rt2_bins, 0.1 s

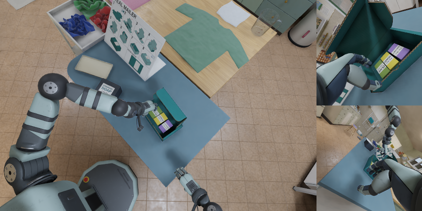R 493 -169 991, 1 24 -97, 6 97 24, 45, tips 13 11 104, 17 69 105, 4 68 105, -10 69 102. L 570 175 969, 0 1 -100, -100 4 0, 52, tips 13 -7 105, 20 -73 105, 5 -72 105, -9 -34 55. Base. Camera 412 -31 1814, 25 23 -94, 79 -61 6

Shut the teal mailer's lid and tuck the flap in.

0 133 131 129 128 128 128 113 128 128 128 128 128 128 128 128 128 128 128 128 124 127 144 127 129 127 112 128 124 127 128 130 128 128 130 127 128 128 128 128 128 128
